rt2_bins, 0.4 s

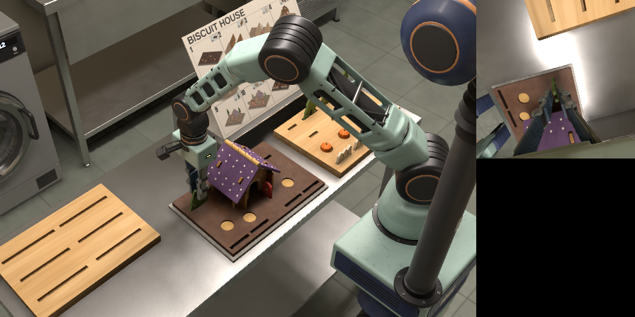R 508 173 85, 1 -1 -100, 100 -3 1, 17. Base. Camera -288 825 1196, 50 -51 -70, -71 -71 0

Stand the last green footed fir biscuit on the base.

0 129 126 156 128 128 128 207 128 128 128
